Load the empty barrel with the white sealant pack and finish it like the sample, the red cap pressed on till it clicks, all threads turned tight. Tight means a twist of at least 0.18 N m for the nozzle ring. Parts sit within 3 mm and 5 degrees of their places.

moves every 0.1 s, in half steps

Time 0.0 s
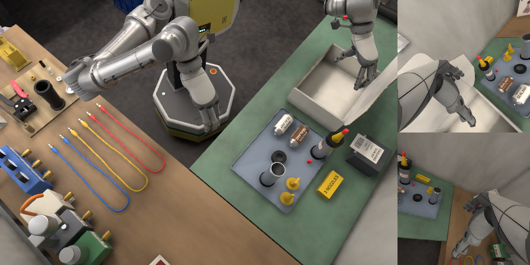C565 R509673347500600500549500413104t509490633i525612635m507613635r489613631e421665367 L634687393500600500451500587104t509510633i525388635m506387635r489387631e658683483

R499498502 L499498502
B500500497
B501499489
B502498477
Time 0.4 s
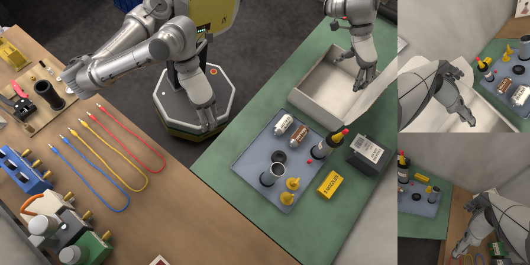C565 R506673347500600500547500412104t509490633i525612635m507613635r489613631e419665368 L632687391500600500453500588104t509510633i525388635m506387635r489387631e658683481

L497498501 B503497466
B503496455
B504495445
B504495437
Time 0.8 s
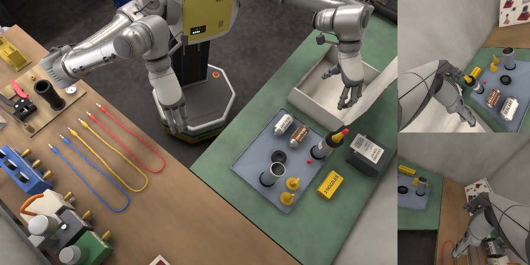C565 R483673346500600500535500406104t509490633i525612635m507613635r489613631e402665378 L615687372500600500465500594104t509510633i525388635m506387635r489387631e654683460

B505494430
B505493424
B506493420
B506493417
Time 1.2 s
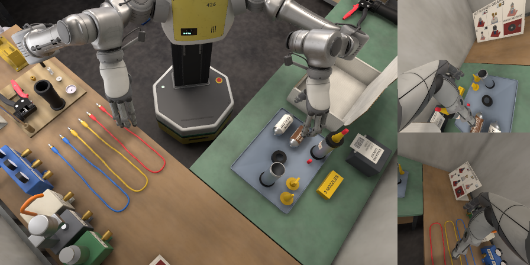C565 R448673351500600500513500401104t509490633i525612635m507613635r489613631e377665399 L582687347500600500487500599104t509510633i525388635m506387635r489387631e640683426

B506493418
B506493419
B505493423
B505493428
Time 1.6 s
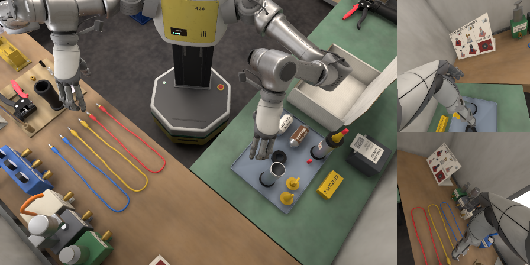C565 R414673364500600500490500400104t509490633i525612635m507613635r489613631e356665428 L544687330500600501510499599104t509510633i525388635m506387635r489387631e618683392

R503498504 B505494435
B504495443
B503496452
B503497463
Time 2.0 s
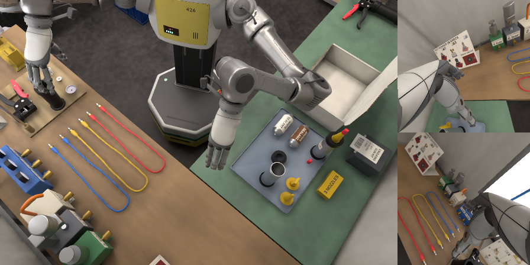C565 R393673378500600500475500403104t509490633i525612635m507613635r489613631e344665451 L515687323500600500525500597104t509510633i525388635m506387635r489387631e597683372

B502498473
B501499485
hold
hold
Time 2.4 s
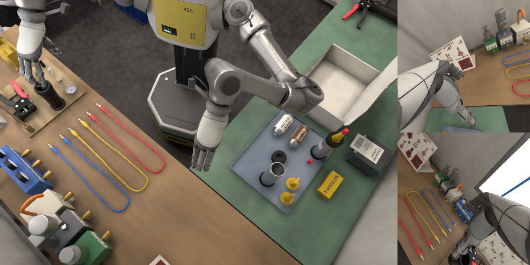C565 R388673381500600500471500404104t509490633i525612635m507613635r489613631e342665459 L508687322500600500529500596104t509510633i525388635m506387635r489387631e589683367

hold
hold
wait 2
Lr500502500
Lr499521500
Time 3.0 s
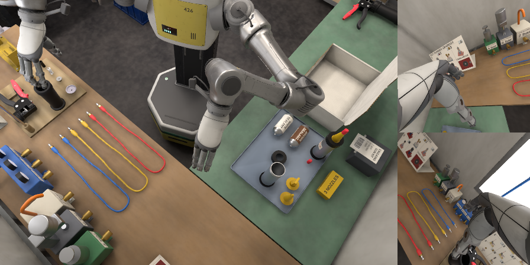C565 R388673381500600500471500404104t509490633i525612635m507613635r489613631e342665459 L508687322500600500529500596104t509510633i525388635m506387635r489387631e590683367

Li501500500r499555485
Lr500562458
Lr501540444
Lr502513459
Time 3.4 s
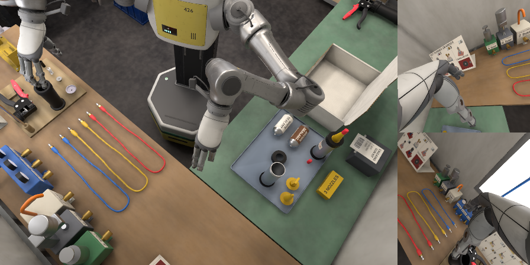C565 R388673381500600500471500404104t509490633i525612635m507613635r489613631e342665459 L509687322500600500529500596104t509510633i526388635m506387635r488455589e590683367

hold
hold
L523514515500504500500t501496501i500502501m500502500r500500499e538490519
L550530530501510498500t501493501i500506501m500505500e572488543
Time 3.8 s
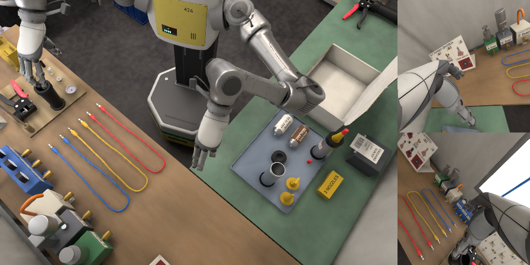C565 R388673381500600500471500404104t509490633i525612635m507613635r489613631e342665459 L510688323500600500530500595104t509509633i526388635m506388635r490457572e592682368

L573542541504524497500t501491500i500509500m500508500
L582550546509538496500t502490500i500508499m500510500
L583552544512552495500t502490500m500511500
L579552544515560494500t501496500i500505499m500510500
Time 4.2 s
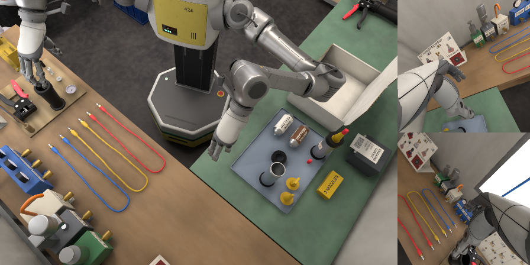C565 R389673381500600500471500404104t509490633i525612635m507613635r489613631e342665459 L525698332504600504553494585081t511496634i526400635m506400635r489457572e612683383

L577550543516562495500t501496500i500505500m500505500
L577548543516564495500t500500499i500501500m501500500
L577548543517564498500t500494500i500503500m500502500r500500499
L575548542519564499500t500499500m500502500r500500499
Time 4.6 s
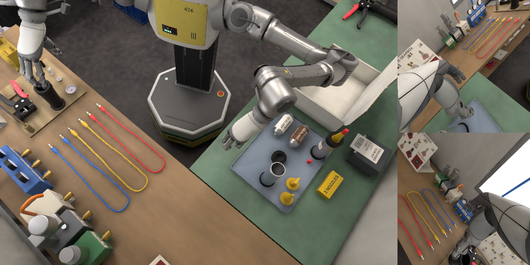C565 R389673381500600500471500404104t509490633i525612635m507613635r489613631e342665459 L541708341511599511584485551073t512493634i526404635m507405635r489457571e624681398

L575548542521564500500t500496500
L577548543522564501500t500501500r500500501
L577550543524562502500
L577550543524562502500
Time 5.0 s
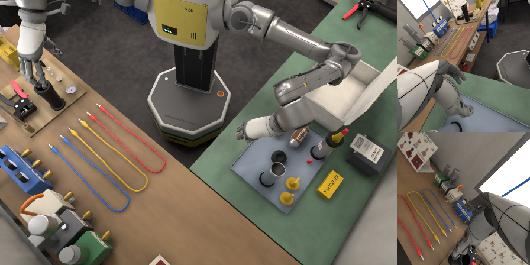C565 R389673381500600500471500404104t509490633i525612635m507613635r489613631e342665459 L555717349516597518598482513069t512491634i526406635m507406635r489457571e629683404

L577550543525562505500
L576548545525562505500
L576550545527562506500e497524496
Re500500500 L576552545527560506500e497498494
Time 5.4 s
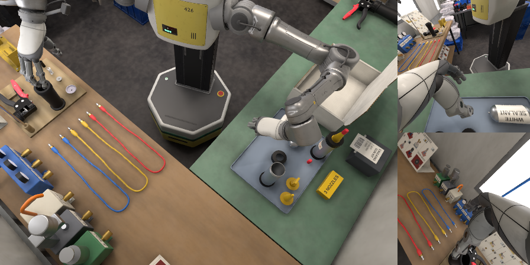C565 R389673381500600500471500404104t509490633i525612635m507613635r489613631e342665459 L573729359522594526592489462070t512492634i526406635m507406635r489457572e629687406

L579552547525552505500e502472501
L579550547519540504500e507470513
L571542542512524502500e511480522
L553534532506512501500e510492519
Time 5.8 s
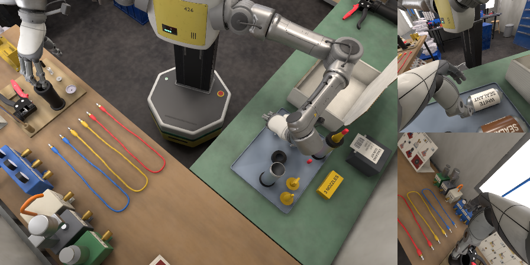C565 R389673381500600500471500404104t509490633i525612635m507613635r489613631e342664459 L589740368527591532577500436070t512492634i526406635m507406635r489457572e631681409

L530518519
hold
hold
hold
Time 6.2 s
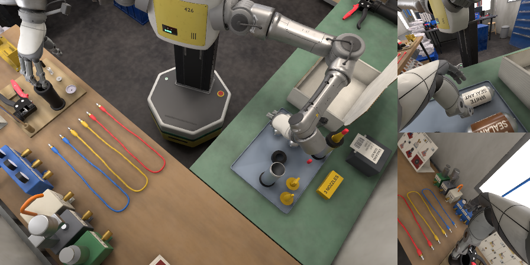C565 R389673381500600500471500404104t509490633i525612635m507613635r489613631e342664459 L593743371527591532576500435070t512492634i526406635m507406635r489457572e632680411

hold
hold
hold
L498496503
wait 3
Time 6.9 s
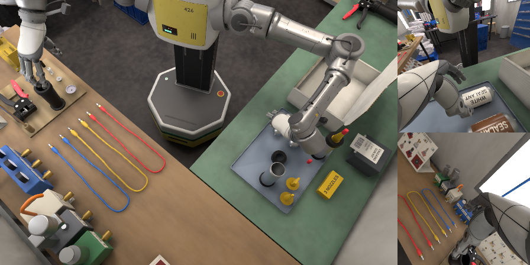C565 R389673381500600500471500404104t509490633i525612635m507613635r489613631e342664459 L592742371527591532576500435070t512492634i526406635m507406635r489457572e632680411

L503520502t501496500i500504500m500503500
L505542503t501495500i500506500m500505500
L505550503t501495500i500506500m500505500
L503542502t501495500i500505500m500505500
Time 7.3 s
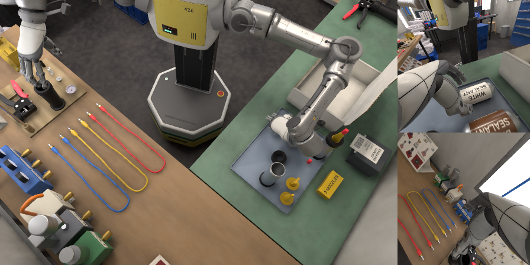C565 R389673381500600500471500404104t509490633i525612635m507613635r489613631e342664459 L593749371527591532576500435060t512487634i526412635m507411635r489457572e632684410

L502532501t501496500i500505500m500505500
L499522502t501496500i500505500m500505500
L499512502t501496500i500505500m500505500
Li500505500m500505500
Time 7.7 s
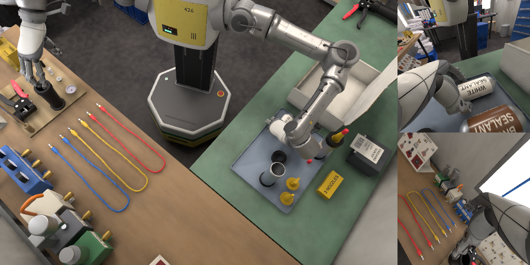C565 R389673381500600500471500404104t509490633i525612635m507613635r489613631e342664459 L593755371527591532576500435049t513482634i526418635m507417635r489457572e632687410

Lt501496500i500505500m500505500
Li500501500m500505500
Lt501496500i500499500m500505500
Lt500495500i500503500m500502499r500500499
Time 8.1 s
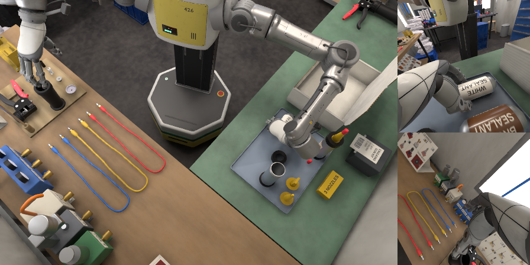C565 R389673381500600500471500404104t509490633i525612635m507613635r489613631e342664459 L593755371527591532576500435043t514480634i526420635m507422636r489457572e632687410

Lt501483497i499509499m500508497r500500497
Lt502472493i498515497m500513495
Lt502470491i498515496m500515495r500500497
Lt503469491i498517496m499517495r500500497
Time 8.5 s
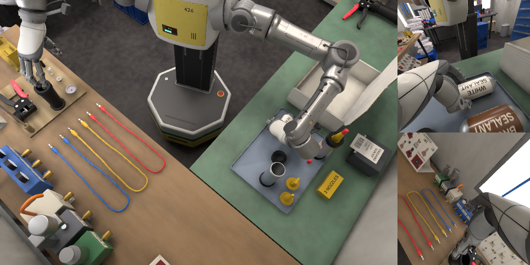C565 R389673381500600500471500404104t509490633i525612635m507613635r489613631e342664459 L593755371527591532576500435039t514477634i525422635m507422635r489457569e632687410

L499492502t503469491r500500497
L499468502t503469491r500500497
L499438502498500499500t503468490i499516496r500499497
L499408502489494499500t503468490r500499497
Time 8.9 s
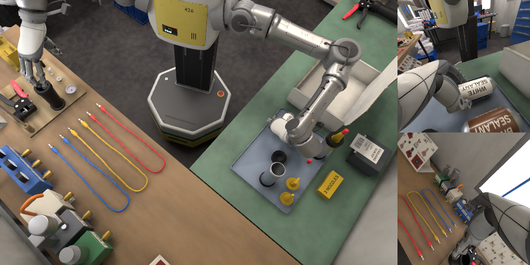C565 R389673381500600500471500404104t509490633i525612635m507613635r489613631e342664459 L593751371527591532576500435039t514478634i525423635m506424635r489456565e632684411

L499390502478488502500t503468490r500499497
L499388502465480506500t502468490
L497394501453472506500t502468490r500499498
L492400498446468506500t502469490e439276592
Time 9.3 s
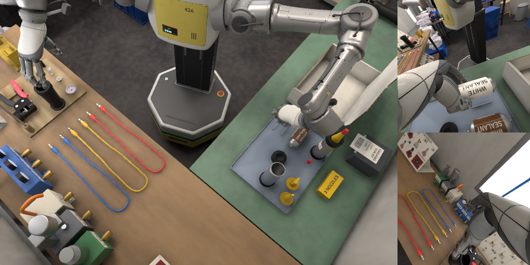C565 R389673381500600500471500404104t509490633i525612635m507613635r489613631e342664459 L593728369522597513584487447039t514477634i526423635m506423635r489455561e631651423

L491402492444468505500t502469490r500498499
L493406484443468507500t502469490e450384610
L491414479443468507500t502469490e478442609
L489424471443468507500t502469491m500515495e500482603
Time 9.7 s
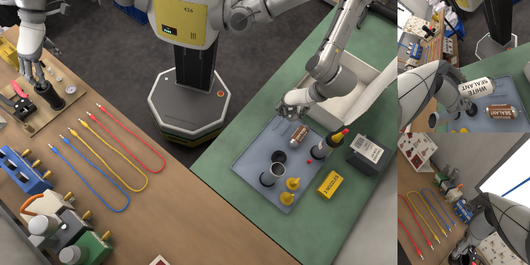C565 R388673381500600500471500404104t509490633i525612635m507613635r489613631e342664459 L591709365520595478594475475039t514478634i526423635m506423635r489453560e620624445

L487432463445468508500t502469491e508504585
L479444452446470506500t502469491e511514561
L476456445449472506500t502468490e507510541
L479472456460480505500t502468490e498498520
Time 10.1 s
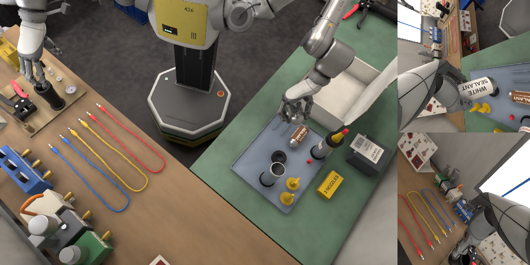C565 R389673381500600500471500404104t509490633i525612635m507613635r489613631e342664459 L587698354525582449597475507039t514478634i526423635m507423635r489453560e621624459

L487486474475488504500t502469490e490490506
L491494483483492502500t502469490
L493496484484492500500t502469490
L493496484486492501500t502469491
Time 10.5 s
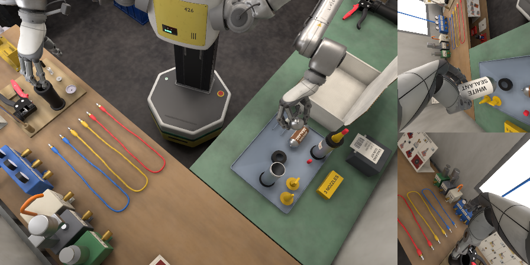C565 R389673381500600500471500404104t509490633i525612635m507613635r489613631e342664459 L585696348528575440596478518039t514477634i526423635m507423635r489453560e618621459

L492496482486494501500t502469491e476474489
L499494477484490500500t502469491e480478487
L497494480484492500500t502469491e486484488
L489498491486496504500t502469491
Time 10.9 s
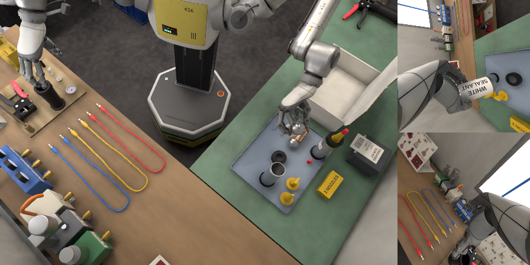C565 R389673381500600500471500404104t509490633i525612635m507613635r489613631e342664459 L585695343532569435595480526039t514478634i526423635m507423635r489453560e614616457

L485502489486496504500t502469491
L487502482482492504500t502469491
L490500474480490503500t502469491
L487498474481492501500t502468491
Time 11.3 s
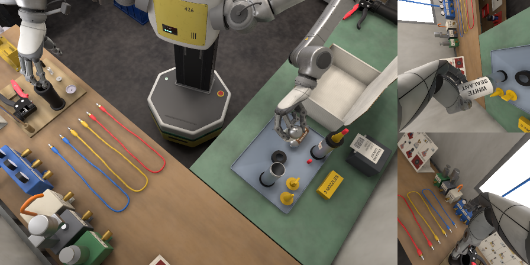C565 R389673381500600500471500404104t509490633i525612635m507613635r489613631e342664459 L583695339534562429593486533039t514478634i526423635m507423635r489453560e628635456

L486498476484492500500t502468491
L487498479481492501500t502468490
L482498458476486502500t502468490
L472500427469482503500t503468490
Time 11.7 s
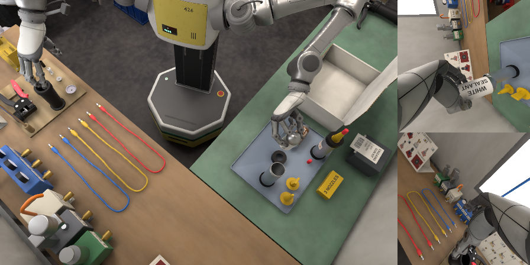C565 R389673381500600500471500404104t509490633i525612635m507613635r489613631e342664459 L580695332539552424591492542039t514478634i526423635m507423635r489453560e634646448

L467506420471486502500t503468490
L472510436481492501500t503468490
L482506467t503469490
L493498492t503469490
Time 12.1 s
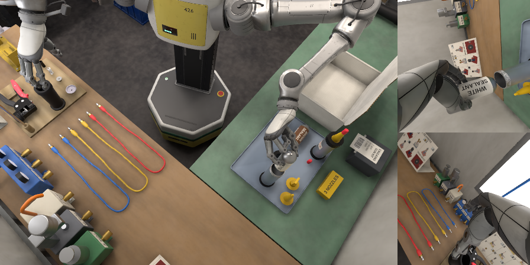C565 R389673381500600500471500404104t509490633i525612635m507613635r489613631e342664459 L575697318545542421587499549039t514477634i526423635m507423635r489453560e634652431

Lt503469491
Lt503469491
Lt503469491
L500502500499500502500t503469491
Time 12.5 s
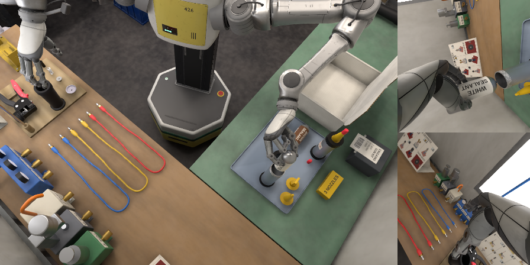C565 R389673381500600500471500404104t509490633i525612635m507613635r489613631e342664459 L575697318545542421587499549039t514478634i526423635m507423635r489453560e634652430

L503504499500500504500t503469491
L505512498500502504500t503469491
L503522499498500503500t503469491
L502534501499500502500t503468491
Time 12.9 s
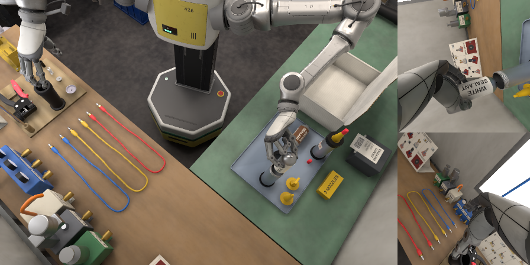C565 R389673381500600500471500404104t509490633i525612635m507613635r489613631e342664459 L575700317543543421587502549039t514478634i526423635m507423635r489453560e634652430

L499544502t503468491
L501548503t503468490
L498550503t503468490
L501548503t503468490
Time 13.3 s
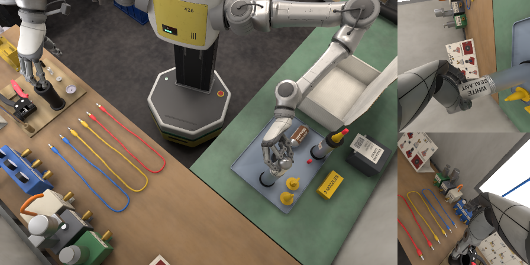C565 R389673381500600500471500404104t509490633i525612635m507613635r489613631e342664459 L575710317543543421587502549039t514478634i526423635m507423635r489453560e633654426

L501544503t503468490
L499534502t503468490
L498522503t503468490
L498510503t503468491
